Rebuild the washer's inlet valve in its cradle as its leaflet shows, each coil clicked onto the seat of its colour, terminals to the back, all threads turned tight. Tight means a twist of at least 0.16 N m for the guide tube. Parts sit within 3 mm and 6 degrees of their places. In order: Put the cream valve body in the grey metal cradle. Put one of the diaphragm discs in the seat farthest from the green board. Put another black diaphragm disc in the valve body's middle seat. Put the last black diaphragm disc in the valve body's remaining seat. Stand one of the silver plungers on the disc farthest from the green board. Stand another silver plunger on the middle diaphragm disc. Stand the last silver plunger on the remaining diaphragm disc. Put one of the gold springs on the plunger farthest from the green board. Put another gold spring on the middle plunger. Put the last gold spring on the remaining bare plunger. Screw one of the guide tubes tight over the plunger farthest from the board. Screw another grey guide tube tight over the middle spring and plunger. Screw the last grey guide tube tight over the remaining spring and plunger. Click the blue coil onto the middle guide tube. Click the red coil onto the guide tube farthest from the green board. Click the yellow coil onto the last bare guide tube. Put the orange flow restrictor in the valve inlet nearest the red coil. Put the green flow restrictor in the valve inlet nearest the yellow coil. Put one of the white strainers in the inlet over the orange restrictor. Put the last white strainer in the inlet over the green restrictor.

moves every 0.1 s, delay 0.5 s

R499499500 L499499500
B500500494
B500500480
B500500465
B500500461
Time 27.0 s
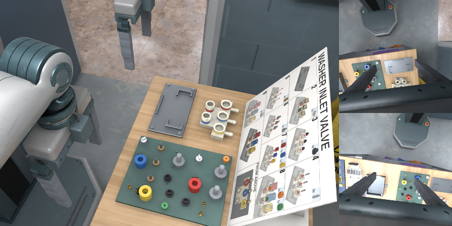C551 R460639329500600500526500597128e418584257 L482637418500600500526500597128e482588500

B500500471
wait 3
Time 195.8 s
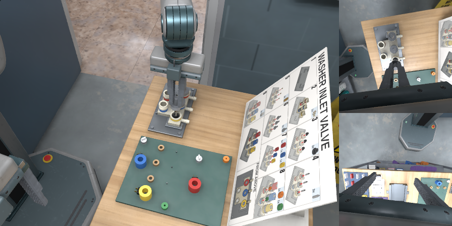C551 R439637296500600500535500594128e379588239 L507671401500600500597500474013e492605485

L500505500
L500506500
L499506501
L499506501
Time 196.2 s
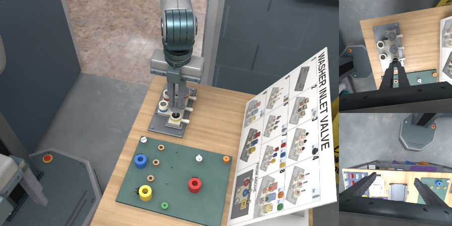C551 R439637296500600500535500594128e379588239 L507674401500600500597500474013e492607485

L499505501
L499506501
L499506501
L499506501
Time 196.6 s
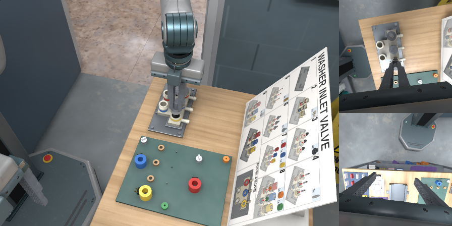C551 R439637296500600500535500594128e379588239 L507676401500600500597500474013e492608485

L499499501
L499499500
hold
hold
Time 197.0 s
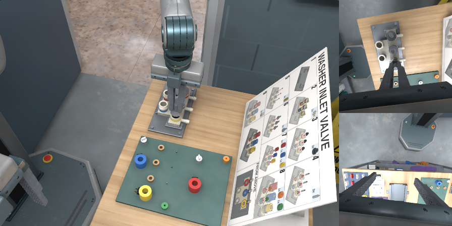C551 R439637296500600500535500594128e379588239 L507678401500600500597500474013e492609485

hold
hold
hold
hold
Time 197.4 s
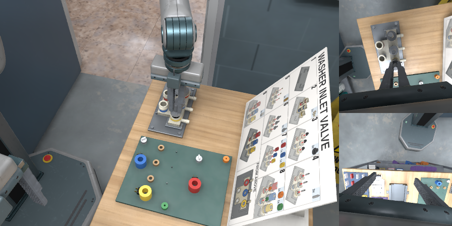C551 R439637296500600500535500594128e379588239 L507678401500600500597500474013e492609485

hold
L499499502
hold
L499500502
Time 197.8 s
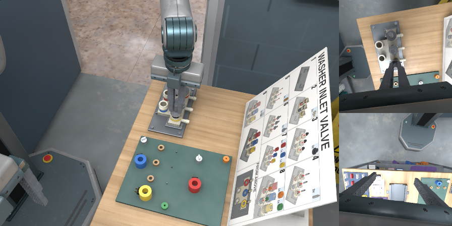C551 R439637296500600500535500594128e379588239 L507678401500600500597500474013e492609485

L499502501
L499504501
L499505500
L499506500
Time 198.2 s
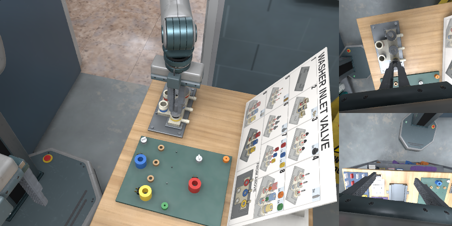C551 R439637296500600500535500594128e379588239 L507678401500600500597500474013e492609485

L500505500
L499503501
L499499501
hold
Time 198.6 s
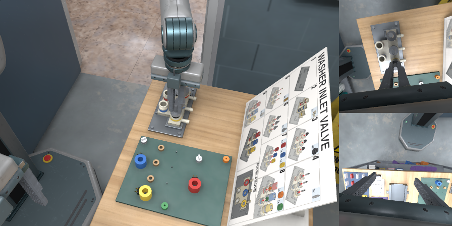C551 R439637296500600500535500594128e379588239 L507679402500600500597500474013e492610485

hold
hold
hold
hold
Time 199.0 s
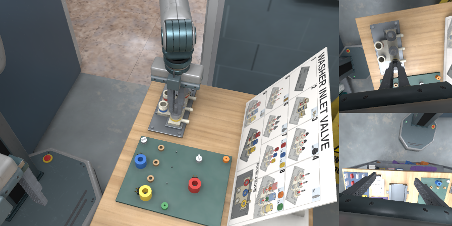C551 R439637296500600500535500594128e379588239 L507680402500600500597500474013e492610485

L499500501500523500500
L499500501500545500500
L499500501500564500500
L499500501500569500500
L499500501500571500500e501497497
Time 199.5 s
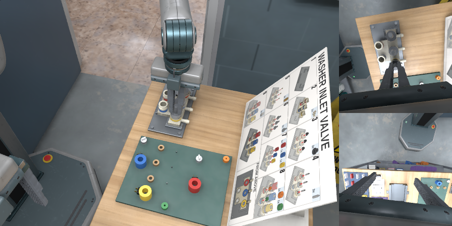C551 R439637296500600500535500594128e379588239 L507680402500600500597500474013e492610485

L499500501500572500500
L499500501500572500500
L499500501500572500500
L499500501500572500500e501497497
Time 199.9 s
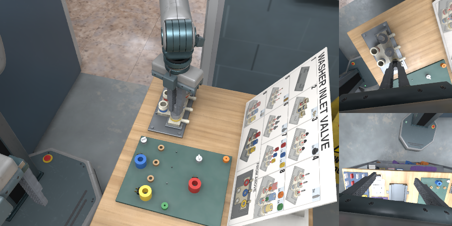C551 R439637296500600500535500594128e379588239 L507680402500600500580500440013e492610485

L499500501500572500500
L499500501500572500500
L499500501500571500500
L499500501500571500500e501496498
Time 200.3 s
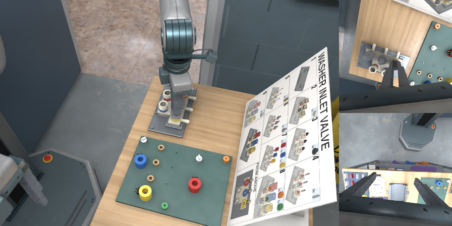C551 R439637296500600500535500594128e379588239 L507680402500600500510500401013e492609485

L499500501500571500500
L499500501500572500500
L499500501500572500500
L499500501500572500500
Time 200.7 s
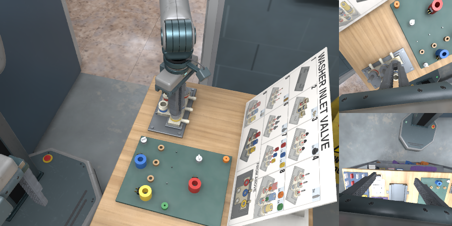C551 R439637296500600500535500594128e379588239 L507680402500600500434500425013e492608485

L499500501500572500500e500499500
L499500501500572500500
L499500501500572500500
L499500501500571500500e501497497
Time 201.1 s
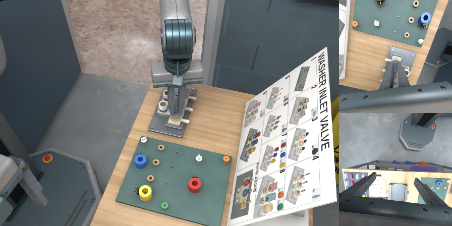C551 R439637296500600500535500594128e379588239 L507680401500600500400500496013e492607485

L500500501500571500500
L500500501500572501500
L500500501500572501500
L499500501500572500500
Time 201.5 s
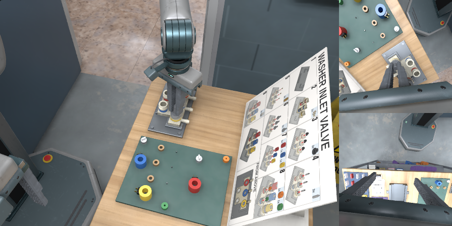C551 R439637296500600500535500594128e379588239 L507680402500600500429500571013e492607485

L499501501500572500500e501499497
L499501501500572500500
L499500501500568500500
L499500501500549500500
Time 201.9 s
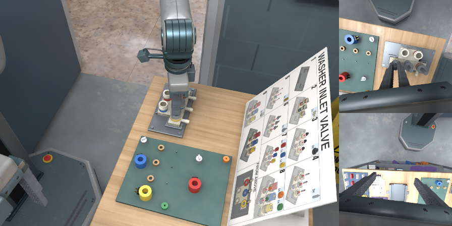C551 R439637296500600500535500594128e379588239 L507680402500600500503500600013e492606485

L499500501500523500510
L499500500500486500509e501499497
L499500500500457500500
L500499500500437500500
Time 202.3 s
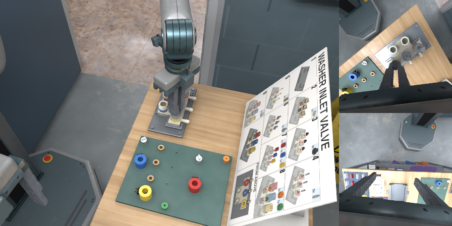C551 R439637296500600500535500594128e379588239 L507680402500600500575500566013e492605485

L499499500500430500500
L499499501500427500500e500502500
L499499501500427500500
L500499501500427500500
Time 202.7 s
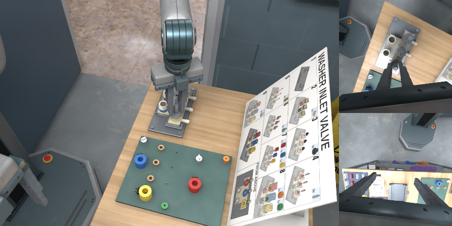C551 R439637296500600500535500594128e379588239 L507681402500600500594500534022e492605485

L499499500500427500500
L499499500500427500500e500503500
L499499500500427500500
L499499501500427500500
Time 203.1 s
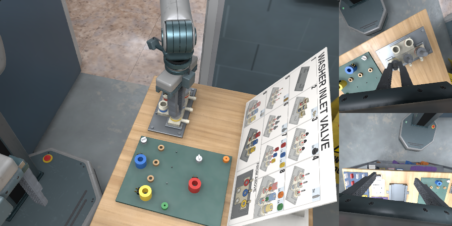C551 R439637296500600500535500594128e379588239 L507681402500600500546500589022e492606485

L499499501500427500500e500503500
L499499501500427500500
L499500501500427499500
L499499501500427499500e500502500
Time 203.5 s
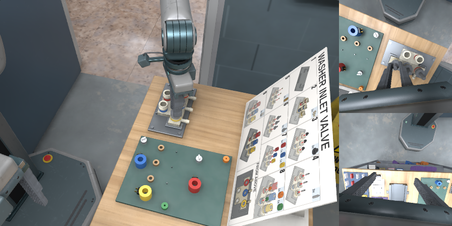C551 R439637296500600500535500594128e379588239 L507681402500600500465500594022e492606485

L499500500500427499500
L500499500500427500500
L500499500500428500500e501501497
L500499501500427500500
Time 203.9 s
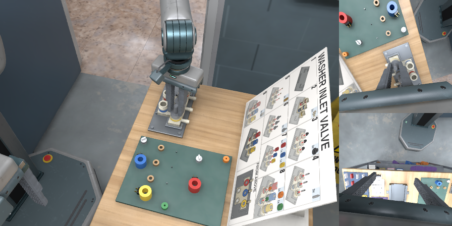C551 R439637296500600500535500594128e379588239 L507680402500600500407500537022e492607485

L499499501500427499500
L499499501500427499500
L499499501500427499500
L499499501500427500500
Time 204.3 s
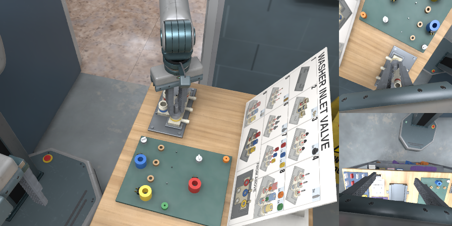C551 R439637296500600500535500594128e379588239 L507681402500600500410500456022e492608485

L499499501500431500500e500503499
L499499500500450500500
L499499500500477500478
L499500500500514500500
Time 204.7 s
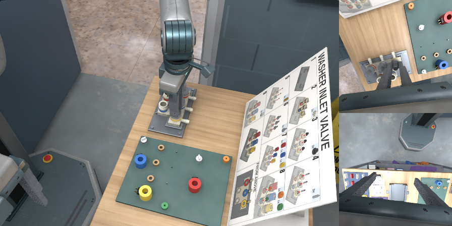C551 R439637296500600500535500594128e379588239 L507681402500600500473500404022e492609485

L499500501500543500500
L499500501500563500500
L499500501500570500500e501495498
L499500501500573500500
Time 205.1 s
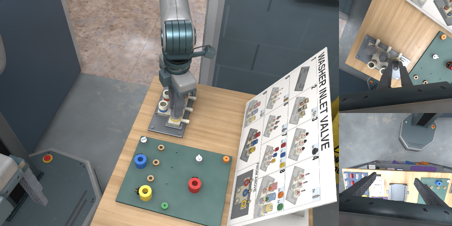C551 R439637296500600500535500594128e379588239 L507680402500600501548500412022e492610485

L499500501500573500500
L499500501500573500500
L499500501500573500500
L499500501500573500500
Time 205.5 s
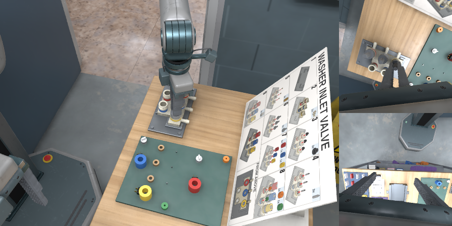C551 R439637296500600500535500594128e379588239 L507680402500600500518500402013e492610485

L499500501500573500500e501496497
L499500501500573500500
L499500501500573500500
L499500501500573500500
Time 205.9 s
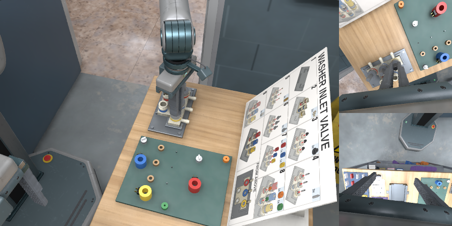C551 R439637296500600500535500594128e379588239 L507681402501600500440500420013e492608485

L499500501500573500500
L499500501500573500500e501497497
L500500501500573500500
L500500501500573500500
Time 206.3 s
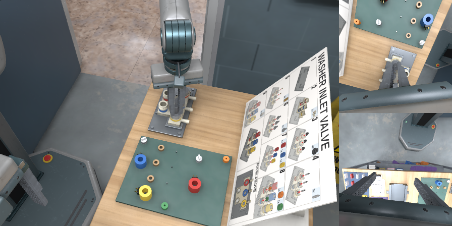C551 R439637296500600500535500594128e379588239 L507681401500600500400500491013e492607486

L500500501500573500500
L500500501500573500500
L500500501500573500500e501497497
L499500501500573500500
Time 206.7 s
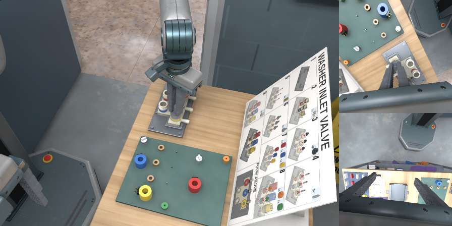C551 R439637296500600500535500594128e379588239 L507681402500600499427500568013e492607486

L499500501500573500500
L499500500500573500500
L499500500500569500500
L499500500500550500500
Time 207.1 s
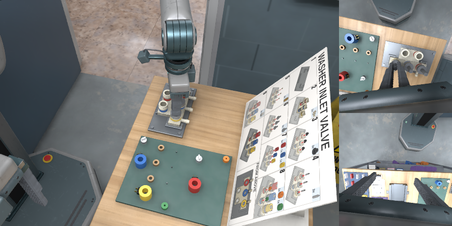C551 R439637296500600500535500594128e379588239 L507681402499600500501500600013e492606485

hold
L499500500500510500500
hold
hold
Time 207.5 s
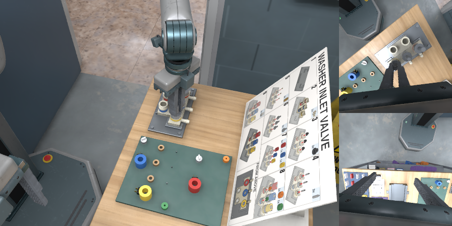C551 R439637296500600500535500594128e379588239 L507681402499600500575500566013e492605485

hold
L499500500500496500510
L499500500500477500509e501498498
L499499500500454500500
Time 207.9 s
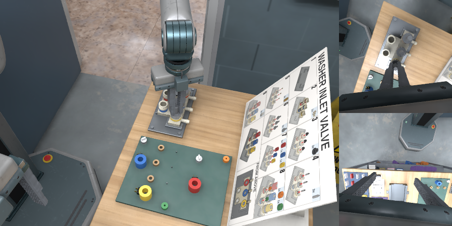C551 R439637296500600500535500594128e379588239 L507681402500600500596500529013e492605485

L500498501500436500500
L499498501500429500500
L499499501500428500500
L499499500500427500500
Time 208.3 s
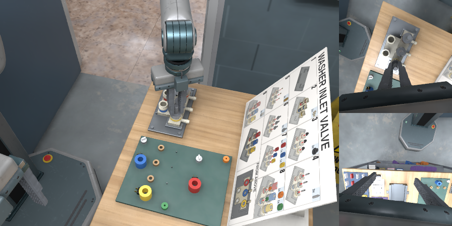C551 R439637296500600500535500594128e379588239 L507681402500600501595500530023e492605485

L499499500500427500500e500503499
L499499500500427500500
L499500501500427500500
L499500501500427499500e500502500
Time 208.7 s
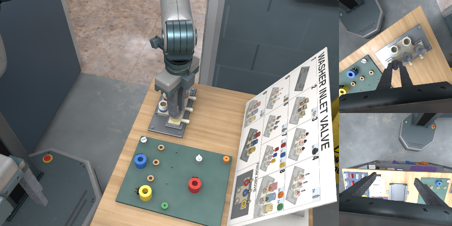C551 R439637296500600500535500594128e379589239 L507681402499600500555500584022e492605485

L499499501500427500500
L499499501500427500500
L500499501500427500500
L499499501500427500500e500502500
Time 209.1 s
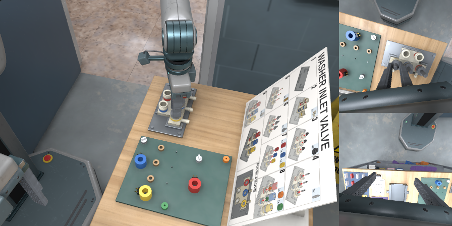C551 R439637296500600500535500594128e379588239 L507681401499600500475500597022e492606485

L499499501500427499500
L499499500500427499500
L499499500500427500500
L499500500500428500500e501502497
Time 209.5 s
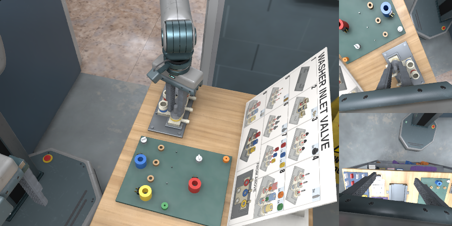C551 R439637296500600500535500594128e379588239 L507681402500600500411500546022e492607485

L500499501500428500500
L500499501500427499500
L499499501500427499500
L499499501500427500500
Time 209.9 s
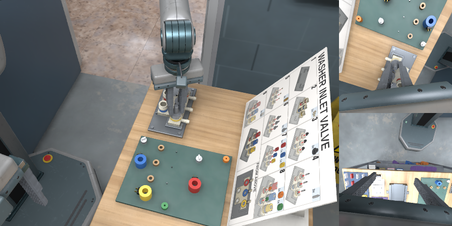C551 R439637296500600500535500594128e379588239 L507681402500600500406500465022e492608485

L499499501500427500500
L499499501500431500500e500503498
L499500500500450500500
L499499500500476500478
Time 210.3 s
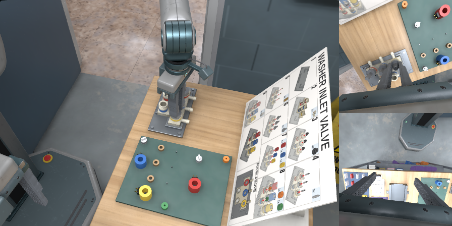C551 R439637296500600500535500594128e379588239 L507681402500600500463500407022e492608485

L499500500500513500500
L499499501500543500500
L499499501500563500500
L499499501500571500500e501497498
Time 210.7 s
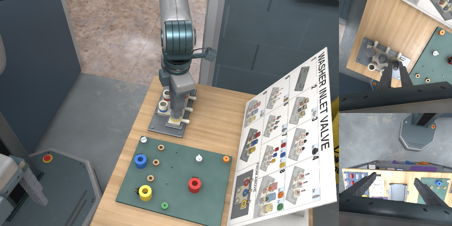C551 R439637296500600500535500594128e379588239 L507681402500600500541500409022e492610485

L499499501500573500500
L499499500500573500500
L499499500500573500500e501496498
L499499500500573500500
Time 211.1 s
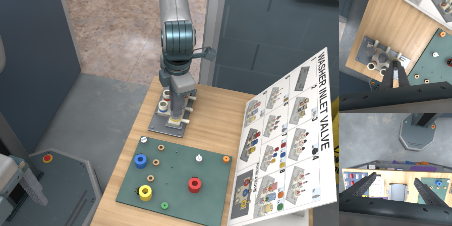C551 R439637296500600500535500594128e379587239 L507681402500600500528500404013e492610485

L499499501500573500500
L499499501500573500500
L499499501500573500500e500498500
L499499501500573500500
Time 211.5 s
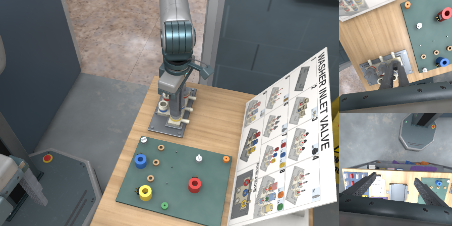C551 R439637296500600500535500594128e379588239 L507681402500600500448500414013e492609485

L499499501500573500500
L499499501500573500500
L499499501500573500500e501496498
L499499501500573500500
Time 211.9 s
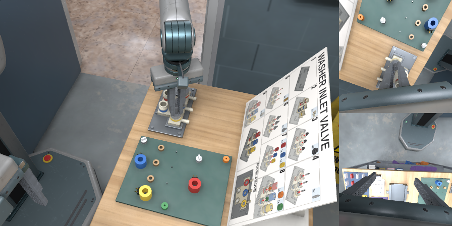C551 R439637296500600500535500594128e379588239 L507681402500600500402500481013e492608485

L499499501500573500500
L499499500500573500500
L499499500500573500500
L499499500500573500500e501498497
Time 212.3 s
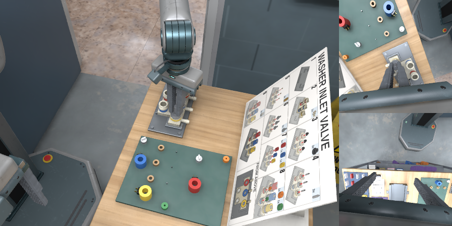C551 R439637296500600500535500594128e379587239 L507681402500600499420501560013e492607486

L499499500500573500500
L499499501500573500500
L499499501500573500500
L499499501500569500500e501498497
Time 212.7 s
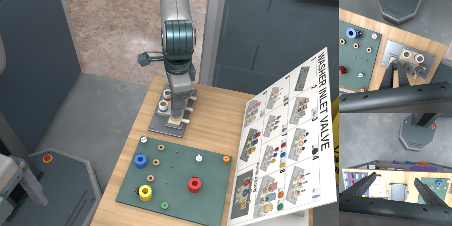C551 R439637296500600500535500594128e379588239 L507681402500600500491500600013e492606486

L499499501500550500500
hold
L499499501500510500500
hold
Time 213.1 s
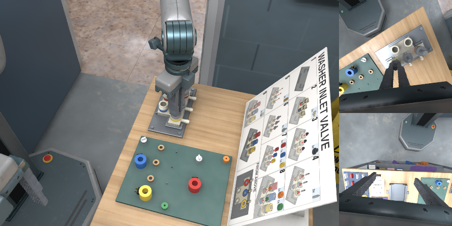C551 R439637296500600500535500594128e379588239 L507681402500600500567500574013e492606485

hold
hold
L499499501500478500510
L499499501500457500509
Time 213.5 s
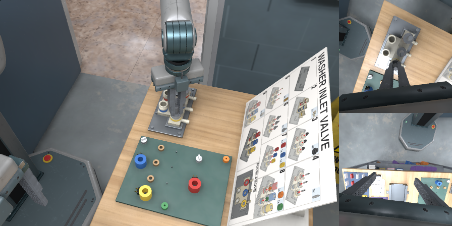C551 R439637296500600500535500594128e379588239 L507681402500600500596500529013e492605485

L499499500500440500500
L499499500500435500500e501500497
L499499500500433500500
L499499500500432500500
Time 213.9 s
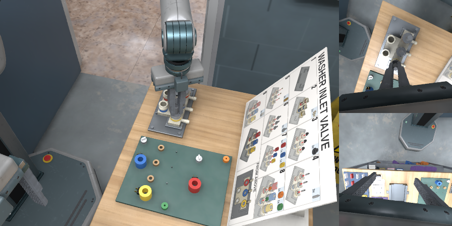C551 R439637296500600500535500594128e379588239 L507681402500600500596500529013e492605485

L499499501500432500500
L499499501500432500500
L500500501500433500500
L500499500500433500500e500502500
